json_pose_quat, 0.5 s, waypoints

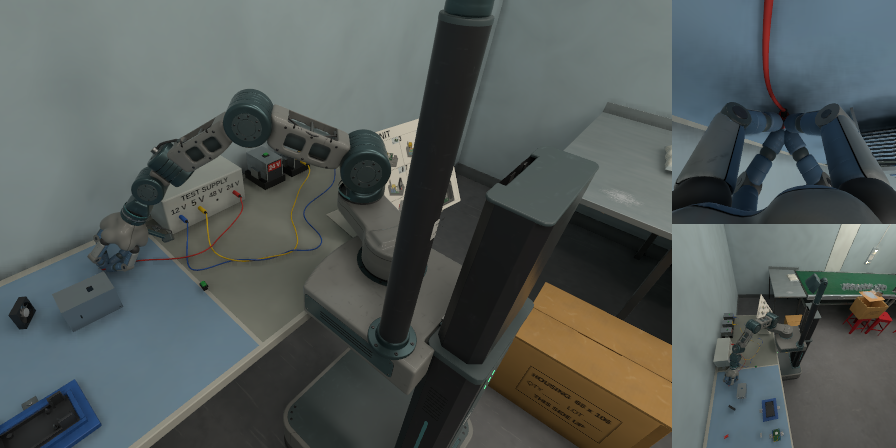R 624 422 24, 30 51 -81, -32 85 42, 7, tips 0 -16 154, 14 0 154, 0 10 152, -9 0 152. Base. Camera -248 555 735, 51 -59 -63, -73 -68 5
{"arm": {"position": [0.624, 0.422, 0.024], "rotation": [0.189, -0.119, 0.943, 0.246], "gripper": 0.007, "thumb": [0.000, -0.016, 0.154], "index": [0.014, 0.000, 0.154], "middle": [0.000, 0.010, 0.152], "ring": [-0.009, 0.000, 0.152]}, "base": [0.000, 0.000, 0.000]}

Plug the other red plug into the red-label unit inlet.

{"arm": {"position": [0.621, 0.418, 0.073], "rotation": [0.201, -0.067, 0.948, 0.235], "gripper": 0.000, "thumb": [0.000, -0.007, 0.150], "index": [-0.002, 0.000, 0.144], "middle": [0.000, -0.001, 0.146], "ring": [0.001, 0.000, 0.145]}}
